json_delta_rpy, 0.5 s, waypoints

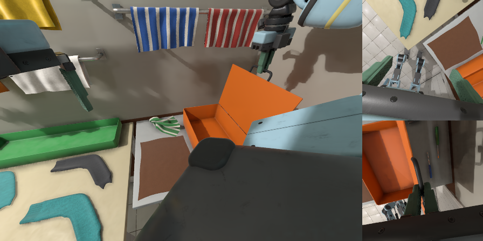R 198 -635 1153, -8 -9 -99, -63 -77 12, 8. L 428 -61 1178, 0 0 -100, 0 -100 0, 110. Base. Head -54 40. Camera 171 -69 1299, 45 -62 -64, -81 -58 0

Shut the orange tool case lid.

{"right": {"position": {"x": 15.2, "y": 18.4, "z": 1.4}, "rotation": {"roll": -1.7, "pitch": 1.3, "yaw": 0.1}, "grip": 0.05}, "left": {"position": {"x": -0.3, "y": -0.2, "z": 0.1}}, "base": {"forward": -0.2, "left": 0.1, "turn_left": 0.0}}
